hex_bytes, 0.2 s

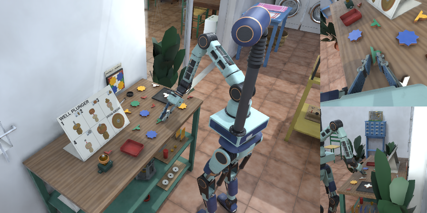R 18 1122 1347, -56 70 -45, -62 0 78, 22. Base. Camera 1153, 0 61 80, 100 0 0

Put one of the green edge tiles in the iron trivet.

7F2807813800800800D6D800800800
